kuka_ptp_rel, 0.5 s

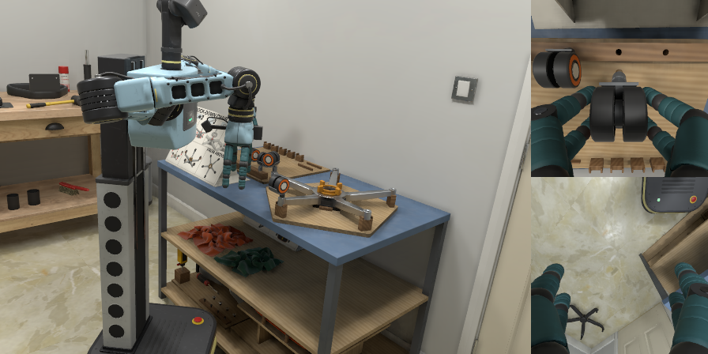R joints 56 104 -41 125 106 -98 -64, 323 -400 1060, 0 0 -100, 0 100 0, 112, tips 19 -66 131, 19 66 131, -19 66 131, -19 -66 131. L joints 71 117 -86 93 -83 77 109, 236 643 929, -1 1 -100, -68 73 2, 42, tips 18 28 130, 19 -30 131, -19 -30 131, -19 29 131. Torso joints 696. Base. Camera 439 -1437 1398, -4 95 -31, 99 7 7

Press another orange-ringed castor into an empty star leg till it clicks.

L: PTP_REL {A1 0.98, A2 -0.88, A3 4.63, A4 -2.13, A5 -0.36, A6 5.65, A7 -0.66}
L: GRIP(27.6)
